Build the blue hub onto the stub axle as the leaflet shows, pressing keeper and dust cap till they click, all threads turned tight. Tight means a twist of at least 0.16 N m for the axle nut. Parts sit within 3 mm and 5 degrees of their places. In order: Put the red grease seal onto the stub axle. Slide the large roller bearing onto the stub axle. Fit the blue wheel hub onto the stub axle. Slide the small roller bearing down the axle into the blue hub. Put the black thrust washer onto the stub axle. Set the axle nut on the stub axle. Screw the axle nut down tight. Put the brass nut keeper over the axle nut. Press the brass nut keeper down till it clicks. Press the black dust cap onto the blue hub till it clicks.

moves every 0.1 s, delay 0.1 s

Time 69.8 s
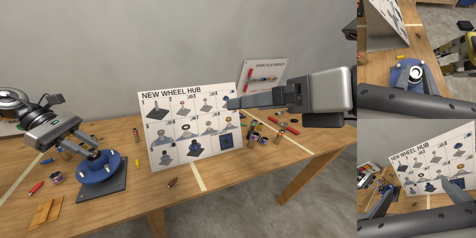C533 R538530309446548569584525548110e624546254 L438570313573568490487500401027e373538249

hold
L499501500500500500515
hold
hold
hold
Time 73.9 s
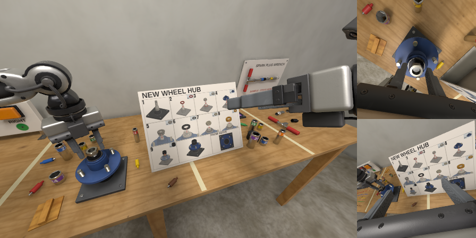C533 R538530309446548569584525548110e624546254 L436572313500600499568500573042e380524268

L500501500500461501500
L500500500500474500500
L500500500500487500500
hold
hold
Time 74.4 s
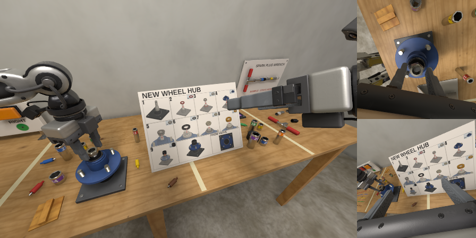C533 R538530309446548569584525548110e624546254 L436572313500600500515500599042e380524268

L500500500500500500482
hold
hold
hold
L500500500500504500500
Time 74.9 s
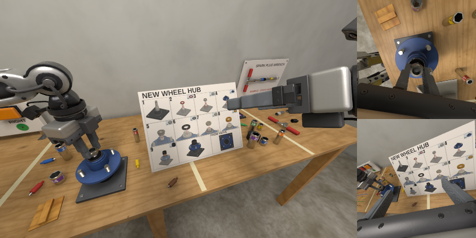C533 R538530309446548569584525548110e624546254 L436572313500600500514501599028e380524268

L500500500500523500495
L500500500500543500500e500498499
L500500500500553499500
L500500500500555499500
L500500500500555499500
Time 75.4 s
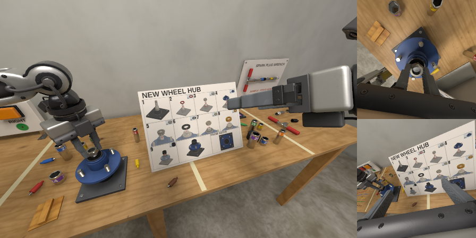C533 R538530309446548569584525548110e624546254 L436572313500600500561500579027e380524268

L500500500500555500500
L500500500500555500500e500499500
L500500500500555499500
L500500500499555499500
L500500500499555500500
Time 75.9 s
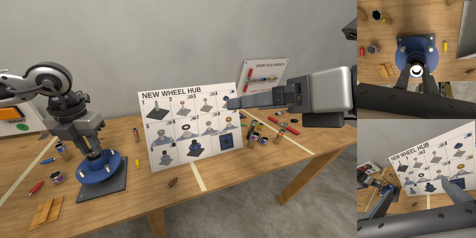C533 R538530309446548569584525548110e624546254 L436572313500600500600500490027e380525268

L500500500500555500500
L500500500500555499500e500499499
L500500500500555499500
L500500500500555499500
L500500500499555499500
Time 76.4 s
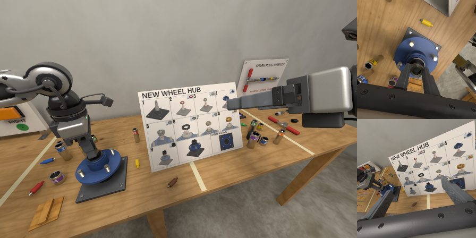C533 R538530309446548569584525548110e624546254 L436572313500600500545500411027e380525268

L500500500499555500500
L500500500500555500500e500497499
L500500500500555499500
L500500500499555500500
L500500500499555500500
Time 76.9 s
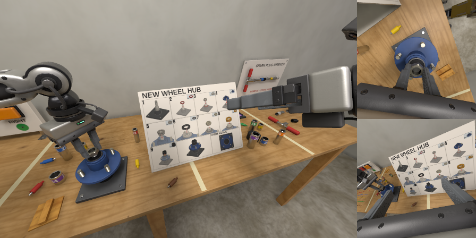C533 R538530309446548569584525548110e624546254 L436572313500600500441500420027e380525269

L500500500499555499500
L500500500500555499500
L500500500500555500500
L500500500500555500500e500499500
L500500500500555500500
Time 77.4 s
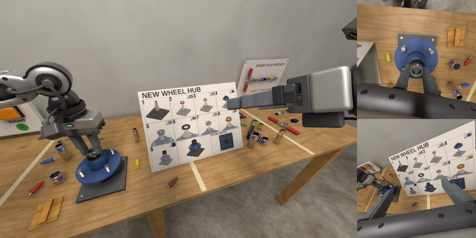C533 R538530309446548569584525548110e624546254 L436572313500600500400500497027e380527269

L500500500500552500500
L500500500500533500500
L500499500500512500500
hold
hold
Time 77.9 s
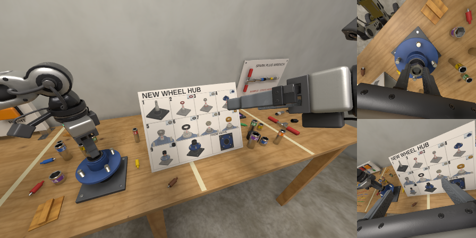C533 R538530309446548569584525548110e624546254 L436572313500600500421500562027e380527269

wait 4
L500499500500500500515
hold
hold
hold
L500500500499489500500
